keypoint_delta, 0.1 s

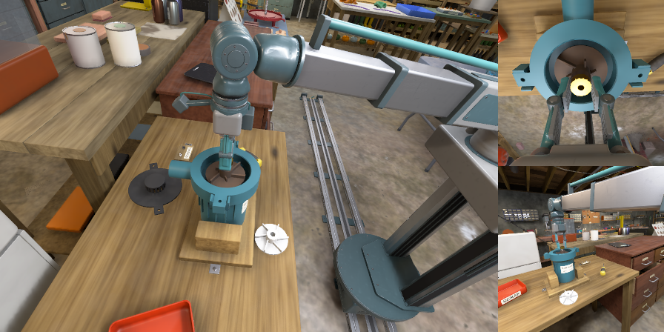R -10 360 401, 0 100 0, 6 0 100, 28. Base. Camera 607, 8 69 72, 99 -11 0

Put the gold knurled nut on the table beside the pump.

R507479488501500527497500471
